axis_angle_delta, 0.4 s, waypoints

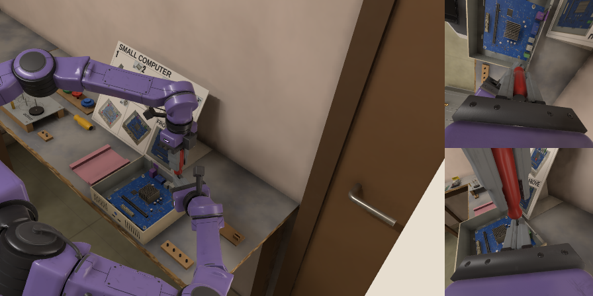R 543 -113 111, 40 86 -31, 91 -42 0, 4. L 545 -110 180, 0 0 -100, 100 9 0, 23. Base. Camera -56 -701 974, 60 45 -66, 65 -75 8

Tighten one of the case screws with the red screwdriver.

right position: 0.0 0.0 0.0; rotation: 0.17 -0.40 -0.90 0.1; gripper: 3.2
left position: 0.0 0.0 0.0; gripper: 1.3
base: 0.0 0.0 0.0
